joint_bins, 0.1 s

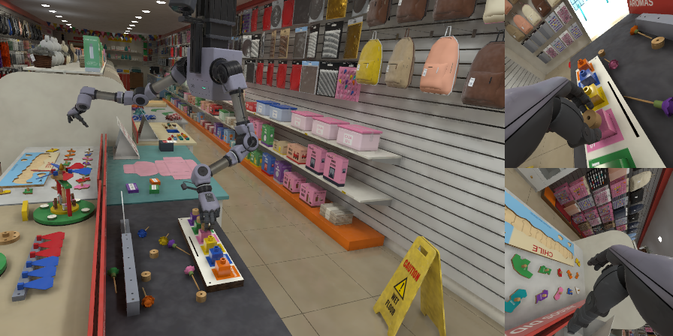R joints 39 38 50 158 69 -154, 541 -698 328, -35 -46 -82, 62 -77 16, 96, tips 15 -12 123, 26 105 124, 5 106 125, -16 106 122, -40 102 103. L joints -15 18 83 -21 -67 97, 302 499 95, 1 -1 -100, -12 -99 1, 39, tips 15 -20 124, 23 -74 126, 5 -74 125, -11 -40 66, -27 -37 59. Torso joints 696. Base. Camera 960 1614 745, -60 -75 -28, -79 60 8

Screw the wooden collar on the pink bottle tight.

128 128 128 128 128 128 255 128 128 128 128 128 128 128 128 128 128 128 128 128 128 128 142 127 116 137 103 158 103 128 128 128 128 128 128 128 128 128 128 128 128 128 128 128 128 128 128 128
